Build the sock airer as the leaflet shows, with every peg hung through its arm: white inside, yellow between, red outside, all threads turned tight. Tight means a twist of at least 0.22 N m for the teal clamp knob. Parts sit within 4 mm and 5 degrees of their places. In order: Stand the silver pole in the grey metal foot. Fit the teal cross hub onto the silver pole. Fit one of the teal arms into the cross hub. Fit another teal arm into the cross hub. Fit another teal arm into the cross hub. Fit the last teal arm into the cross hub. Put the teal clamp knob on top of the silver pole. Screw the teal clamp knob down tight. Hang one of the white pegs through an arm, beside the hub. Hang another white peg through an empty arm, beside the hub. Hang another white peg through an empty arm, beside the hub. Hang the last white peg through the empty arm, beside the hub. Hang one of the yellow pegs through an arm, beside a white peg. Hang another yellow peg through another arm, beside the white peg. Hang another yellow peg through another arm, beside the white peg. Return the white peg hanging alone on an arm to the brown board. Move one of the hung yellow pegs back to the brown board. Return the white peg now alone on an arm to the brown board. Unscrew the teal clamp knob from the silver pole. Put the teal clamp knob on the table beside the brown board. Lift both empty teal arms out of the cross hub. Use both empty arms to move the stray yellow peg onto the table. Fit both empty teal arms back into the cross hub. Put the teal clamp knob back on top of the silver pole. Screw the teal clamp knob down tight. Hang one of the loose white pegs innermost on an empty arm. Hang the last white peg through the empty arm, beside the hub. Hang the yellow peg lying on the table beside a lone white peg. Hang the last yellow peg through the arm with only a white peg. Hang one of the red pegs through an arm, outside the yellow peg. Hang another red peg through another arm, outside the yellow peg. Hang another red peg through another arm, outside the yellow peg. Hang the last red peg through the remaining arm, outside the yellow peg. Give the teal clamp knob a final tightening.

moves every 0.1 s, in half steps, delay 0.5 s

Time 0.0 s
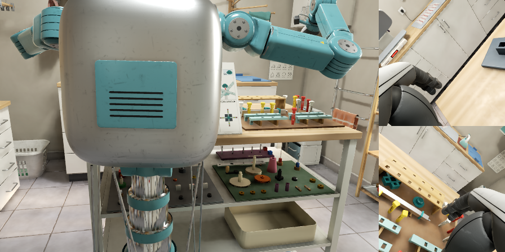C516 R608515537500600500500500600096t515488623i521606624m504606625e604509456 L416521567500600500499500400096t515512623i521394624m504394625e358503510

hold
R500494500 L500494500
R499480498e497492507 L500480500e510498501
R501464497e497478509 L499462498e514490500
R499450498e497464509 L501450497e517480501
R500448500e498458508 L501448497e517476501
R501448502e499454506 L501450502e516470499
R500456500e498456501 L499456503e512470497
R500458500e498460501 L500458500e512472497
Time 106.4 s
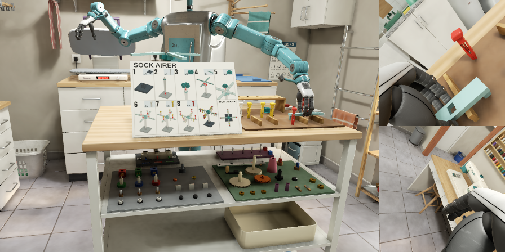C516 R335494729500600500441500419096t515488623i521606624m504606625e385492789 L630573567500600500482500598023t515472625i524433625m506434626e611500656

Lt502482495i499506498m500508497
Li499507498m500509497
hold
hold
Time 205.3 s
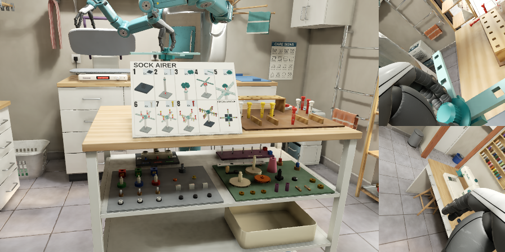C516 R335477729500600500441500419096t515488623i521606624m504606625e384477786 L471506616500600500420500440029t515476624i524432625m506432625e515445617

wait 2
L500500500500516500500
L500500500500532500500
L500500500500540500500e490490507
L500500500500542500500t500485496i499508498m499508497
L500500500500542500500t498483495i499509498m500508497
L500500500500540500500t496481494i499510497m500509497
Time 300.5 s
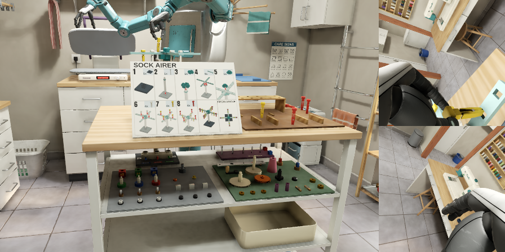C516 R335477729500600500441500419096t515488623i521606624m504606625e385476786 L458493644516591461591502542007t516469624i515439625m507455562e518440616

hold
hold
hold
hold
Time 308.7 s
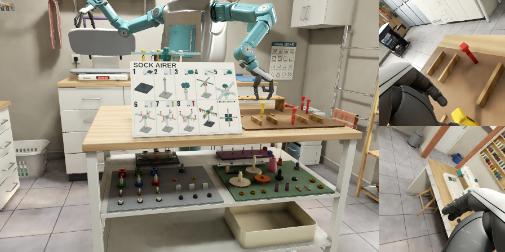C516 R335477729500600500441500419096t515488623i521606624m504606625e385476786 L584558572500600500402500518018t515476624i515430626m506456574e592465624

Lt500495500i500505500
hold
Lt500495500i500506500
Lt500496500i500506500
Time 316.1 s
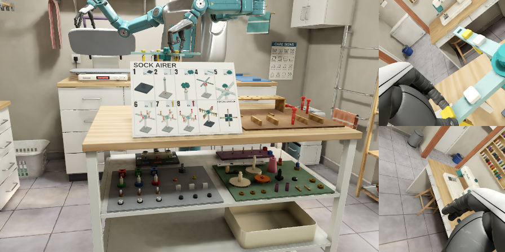C516 R335477729500600500441500419096t515488623i521606624m504606625e385476786 L483508589499600498591501542007t516469624i516439625m506456563e577455615

Lt500505500i500494500m500500503
Lt500504500i500494500m500501504
Lm500502506
Lm500501507
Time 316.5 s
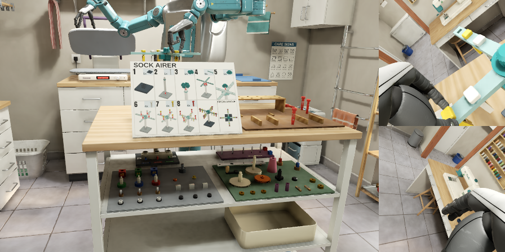C516 R335477729500600500441500419096t515488623i521606624m504606625e385476786 L483508589499600498591501542009t516471624i516438626m506456563e577455615

Lm500500506
Lm500499505
Lm500499502
Lm500499501
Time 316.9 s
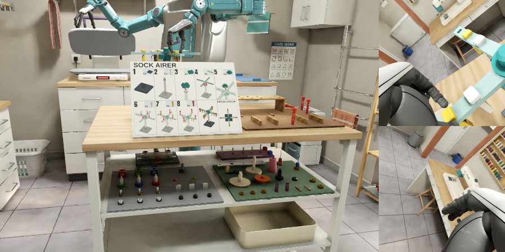C516 R335477729500600500441500419096t515488623i521606624m504606625e385476786 L483508589499600498591501542016t515475624i516432626m506456565e577455615

hold
Lm500500501
hold
L500498500
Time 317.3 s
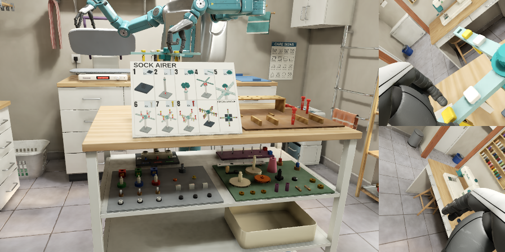C516 R335477729500600500441500419096t515488623i521606624m504606625e385476786 L483508589499600498591501542017t515476624i516430626m506457573e577455615

L500484500
L503466501
L517446501502498499500
L539436500503496498500
L571440498506490494500
L601454500509486492500
L616468504507480493500
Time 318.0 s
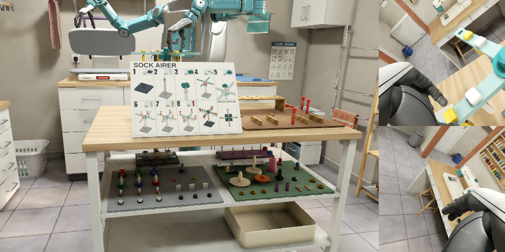C516 R335477729500600500441500419096t515488623i521606624m504606625e385476786 L483505589499600498591501542018t515476624i516430626m507457574e577455615

L621478508504476492500
L620488511503472491500
L622494513502470492500
L621500515503468493500
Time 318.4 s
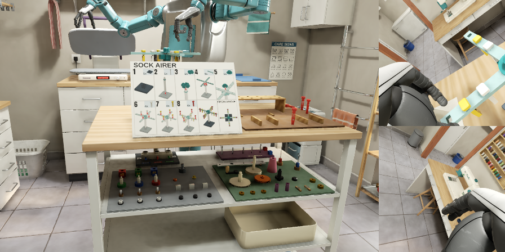C516 R335477729500600500441500419096t515488623i521606624m504606625e385476786 L494493589502600501588498547018t515476624i516430626m507457574e583452618

L622504517503466493500e565520579
Re500500500 L620506518500466493500e556526583
L620506518500466493500e548528586
L620506518500466493500
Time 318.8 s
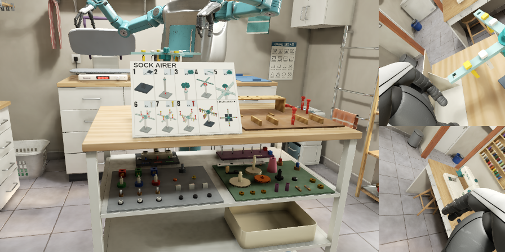C516 R335477729500600500441500419096t515488623i521606624m504606625e385477786 L520489591507600504578492562018t515476624i516430626m507457574e599452629

L620508518502466492500
L620506518503466493500
L620506518503466493500e519516579
L622506517502464492500e512516569
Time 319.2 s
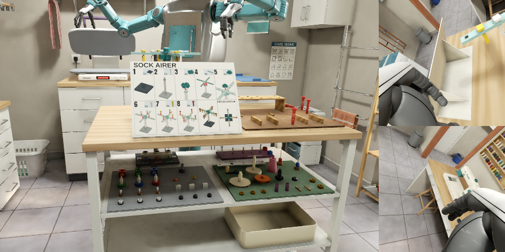C516 R335476729500600500441500419096t515488623i521606624m504606625e385477786 L545490595509599506561489579018t515476624i516430626m507457574e613456647

L621506515503464493500
L619506516504462492500
L620506518504460492500
L622508517504456492500e501502540
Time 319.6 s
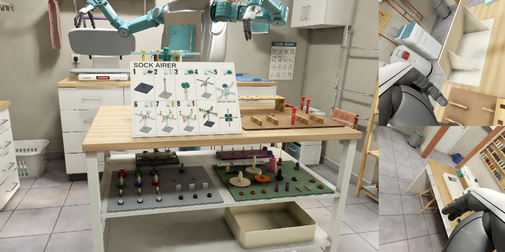C516 R335477729500600500441500419096t515488623i521606624m504606625e385477786 L571491599511599510539486591018t515476624i516430626m507457574e621460665

L622508517506454491500
L621508515509450492500
L622510517509446492500
L620510521509442492500
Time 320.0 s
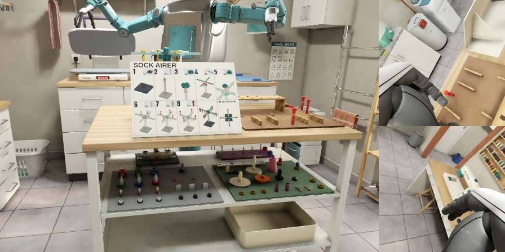C516 R335476729500600500441500419096t515488623i521606624m504606625e384477786 L596492602513598516512483598018t515476624i516430626m507457574e623463680

L619510526510442493500e501490494
L617512535508446494500e501496497
L614516544509448496500
L609518555508450497500
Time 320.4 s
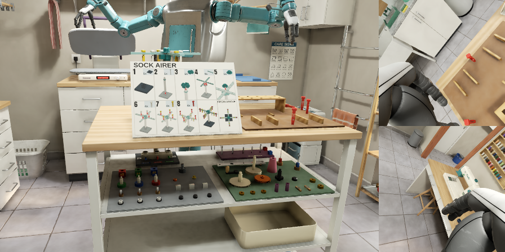C516 R335477729500600500441500419096t515488623i521606624m504606625e385477786 L622494606510596525477478595018t515476624i516430626m507457574e623461686

L605520560508454497500
L601520567506456498500
L597520570506460498500
L588520566503464498500
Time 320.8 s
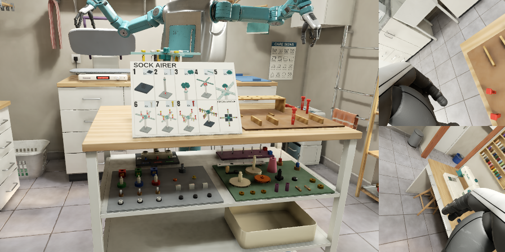C516 R335477729500600500441500419096t515488623i521606624m504606625e385477786 L647496613501594534441473576018t515476624i516430626m507457574e623459686

L576518560503468498500
L562514550504474499500
L549512537504480499500
L534508525502486499500
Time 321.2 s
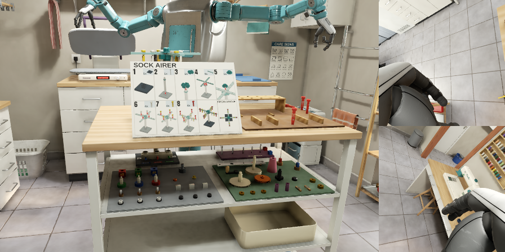C516 R335477729500600500441500419096t515488623i521606624m504606625e385477786 L668500627489592537419470550018t515476624i516430626m507457574e623457687

L523506516501492497500
hold
hold
L500500500500500500500
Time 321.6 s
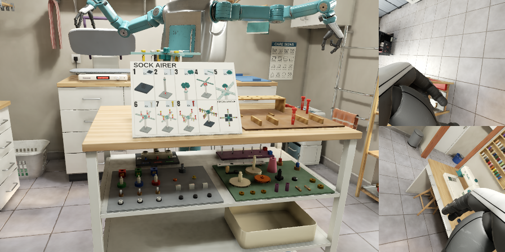C516 R335477729500600500441500419096t515488623i521606624m504606625e385477786 L683504639480591537410468530018t515476624i516430626m507457574e623456685

hold
hold
L488496489500510500500
L477492477499520498500
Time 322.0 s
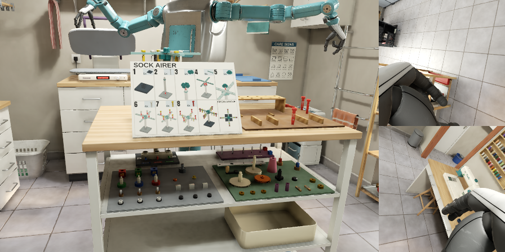C516 R335477729500600500441500419096t515488623i521606624m504606625e385477786 L687505642479591536408469526018t515476624i516430626m507457574e623456682

L461486463499536498500
L446482452498548497500
L434478441496560498500
L428476435494568499500
